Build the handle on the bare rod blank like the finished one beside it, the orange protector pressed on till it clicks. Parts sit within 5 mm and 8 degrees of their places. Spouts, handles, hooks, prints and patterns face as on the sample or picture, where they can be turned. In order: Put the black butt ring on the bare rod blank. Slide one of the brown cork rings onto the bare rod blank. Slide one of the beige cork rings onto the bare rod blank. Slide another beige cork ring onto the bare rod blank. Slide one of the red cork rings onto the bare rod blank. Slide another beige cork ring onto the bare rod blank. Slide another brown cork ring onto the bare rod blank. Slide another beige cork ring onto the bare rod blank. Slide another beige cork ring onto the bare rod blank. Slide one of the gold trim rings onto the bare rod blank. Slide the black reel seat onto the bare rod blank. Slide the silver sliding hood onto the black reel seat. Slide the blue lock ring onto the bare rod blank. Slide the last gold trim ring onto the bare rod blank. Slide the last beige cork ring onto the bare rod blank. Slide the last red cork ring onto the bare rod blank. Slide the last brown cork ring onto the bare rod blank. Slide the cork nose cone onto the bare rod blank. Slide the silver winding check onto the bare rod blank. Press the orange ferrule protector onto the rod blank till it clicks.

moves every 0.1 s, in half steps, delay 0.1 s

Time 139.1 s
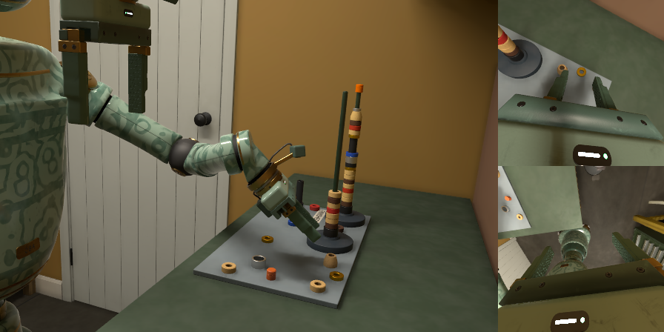C514 R456518384500600500472501404110e398481346 L534582458573568494492501400046e461562525

L500540435
L499532456
L499518477
hold
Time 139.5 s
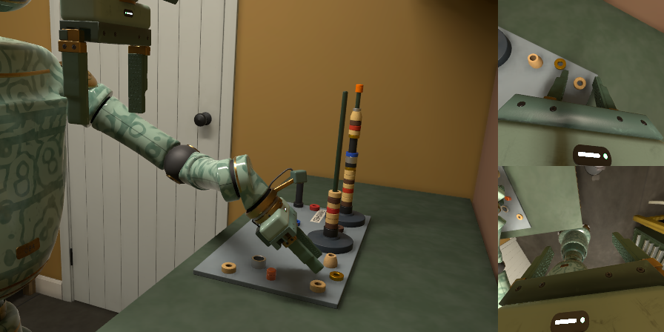C514 R456518384500600500472501404110e398481346 L535590446573567493490500400046e460563513

hold
hold
hold
L506512500
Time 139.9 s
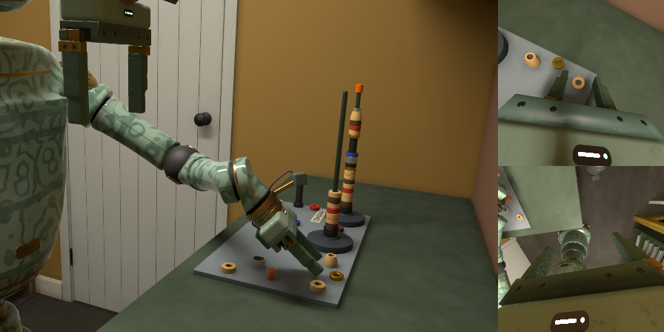C514 R456518385500600501472501404110e398481346 L535591446574567493490500401046e460563512

L510526499
L508534501
L503536500
L500530500
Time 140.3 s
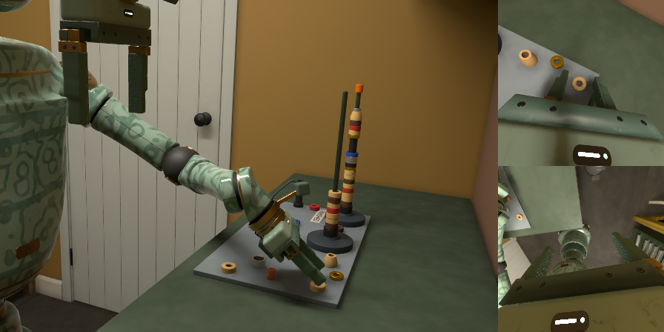C514 R456518384500600501472501404110e398481346 L536596446573568493490500401046e460564512

L500522500
hold
L499502498
hold
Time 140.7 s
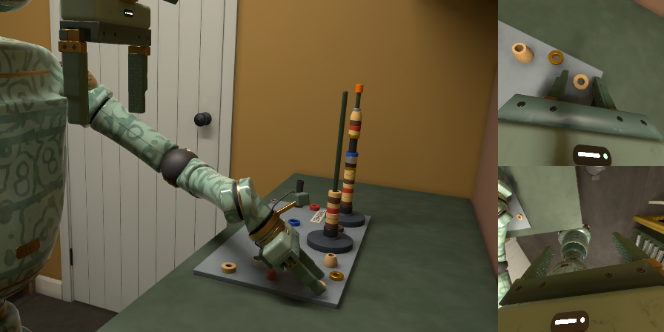C514 R456518384500600501472501404110e398481346 L537600445573567493490500401046e459565511

L498498501500500500470
hold
hold
hold
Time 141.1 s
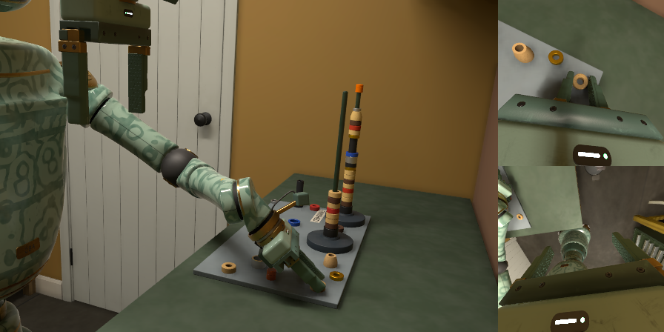C514 R456518385500600501472501404110e398481346 L536600446573567493490500401027e459565511

L500486503
L501464510
L502438524
L501418541
L501404551
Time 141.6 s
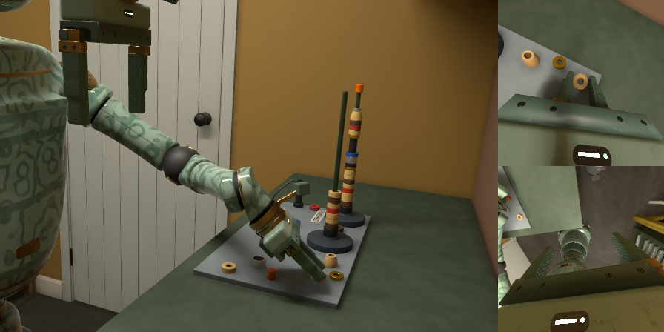C514 R456518384500600501472501404110e398481346 L537593448574567493490500401027e460564514

L504400557
L506398560
L506400563
L505400564
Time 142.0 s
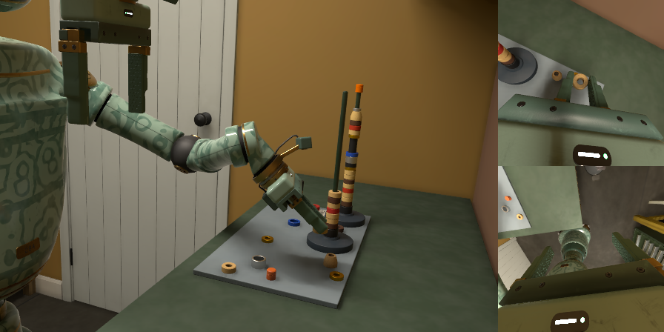C514 R456518384500600501472501404110e398481346 L537573459574567492490500401027e463558523

L505402564
L506402563501500502500
L506402563
L505402564
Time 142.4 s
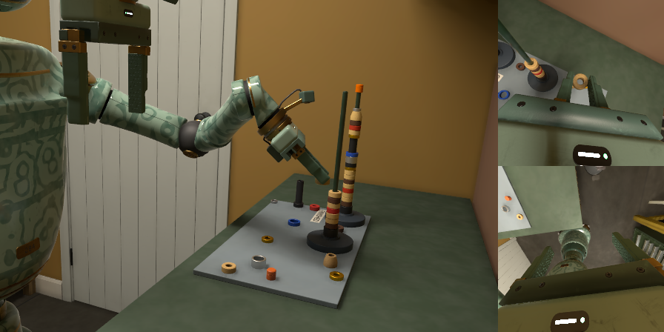C514 R456518385500600501472501404110e398481346 L538553472573568493490500401027e465550531

L505402564e508456525
L505402564e507454520
L506402563
L506402563
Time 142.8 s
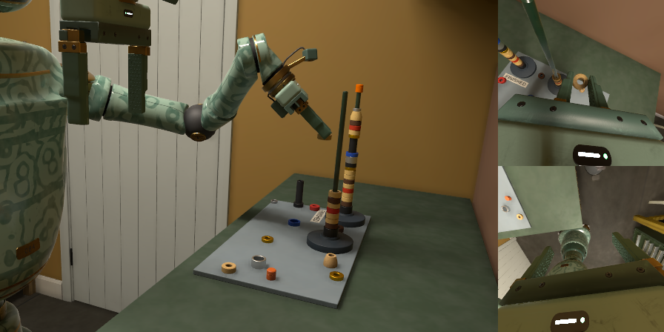C514 R456518385500600501472501404110e398481346 L539533485573568492490500401027e467540536

L506404563
L505414553
L507434536
L505456522
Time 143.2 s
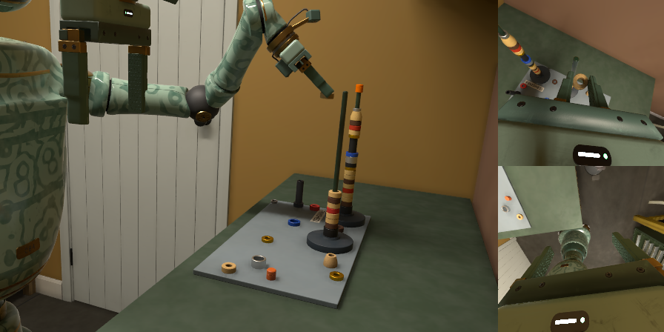C514 R456518385500600501472501404110e398481346 L540514498573568492490500401027e468528540

L502480509
hold
hold
hold
hold
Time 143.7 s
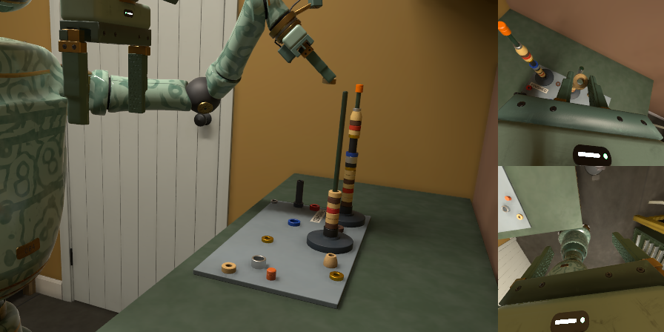C514 R456518385500600501472501404110e398481346 L541508501573568493490500401027e468524539

L517500499
L534502497
L543504495
L539506496500500497500
